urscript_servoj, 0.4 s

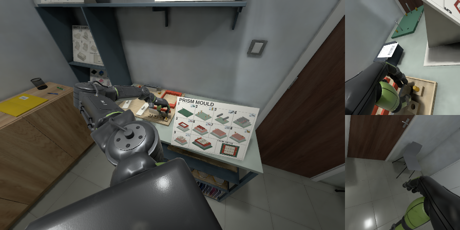R joints 128 92 -82 125 -85 97 -147, 329 -378 1211, 0 0 -100, 100 1 0, 96, tips 15 -12 123, 21 106 124, 4 106 125, -13 107 122, -28 104 102. L joints 95 115 -121 81 133 -34 -63, 250 662 878, 8 1 -100, -100 1 -8, 22, tips 15 -28 124, 24 -66 125, 6 -65 125, -10 -40 66, -21 -39 60. Torso joints 458. Base. Head 66 43. Camera 53 76 1433, 30 67 -68, 91 -41 0
servoj([2.2304, 1.6116, -1.4370, 2.1840, -1.4834, 1.6853, -2.5694]) # right
rq_move(0) # right
set_thumb([0.015, -0.012, 0.123]) # right
set_index([0.021, 0.106, 0.124]) # right
set_middle([0.004, 0.106, 0.125]) # right
set_ring([-0.013, 0.107, 0.122]) # right
set_little([-0.028, 0.104, 0.102]) # right
servoj([1.6495, 1.9999, -2.1125, 1.4157, 2.3274, -0.5901, -1.1026]) # left
rq_move(196) # left
set_thumb([0.015, -0.028, 0.124]) # left
set_index([0.024, -0.066, 0.125]) # left
set_middle([0.006, -0.065, 0.125]) # left
set_ring([-0.010, -0.040, 0.066]) # left
set_little([-0.021, -0.039, 0.060]) # left
set_torso([0.458])
set_base([0.000, 0.000, 0.0000])
set_head([1.1498, 0.7521])

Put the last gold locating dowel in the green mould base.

servoj([1.6662, 1.9974, -2.1605, 1.4454, 2.3341, -0.5351, -1.0972]) # left
rq_move(195) # left
set_thumb([0.015, -0.027, 0.124]) # left
set_index([0.023, -0.066, 0.126]) # left
set_middle([0.006, -0.066, 0.125]) # left
set_ring([-0.010, -0.041, 0.065]) # left
set_base([0.000, 0.000, 0.0001])
